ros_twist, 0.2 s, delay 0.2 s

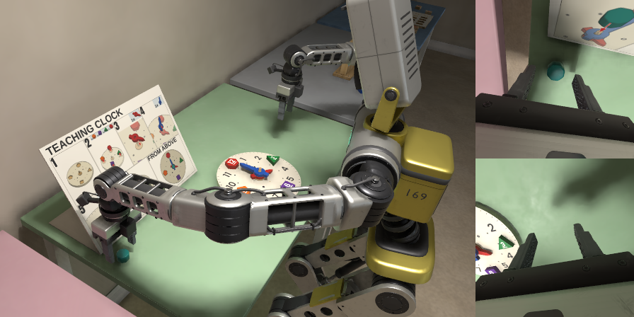R 349 -343 120, 0 1 -100, -17 -98 -1, 62. L 565 363 41, 0 0 -100, -20 -98 0, 62. Base. Camera 117 924 845, 24 -77 -60, -93 -35 8

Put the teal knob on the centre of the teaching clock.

right_twist: {linear: {x: 0.001, y: -0.004, z: 0.001}, angular: {x: 0.00, y: 0.00, z: 0.00}}
right_gripper: {position: 0.062}
left_twist: {linear: {x: 0.000, y: 0.000, z: 0.000}, angular: {x: 0.00, y: 0.00, z: 0.00}}
left_gripper: {position: 0.062}
cmd_vel: {linear: {x: 0.000, y: 0.000}, angular: {z: 0.00}}
